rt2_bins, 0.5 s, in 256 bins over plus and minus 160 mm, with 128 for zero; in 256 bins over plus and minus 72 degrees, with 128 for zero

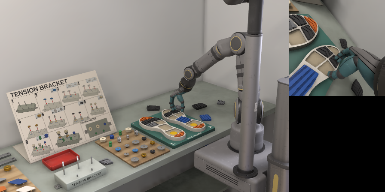R 471 -8 53, -14 -1 -99, 99 7 -14, 43, tips 12 13 105, 18 69 106, 4 68 106. Base. Camera -843 1229 844, 73 -57 -37, -63 -78 -4

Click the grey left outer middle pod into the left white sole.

0 139 113 139 128 125 131 73 128 121 128 128 134 128 128 134 128 128 128 128
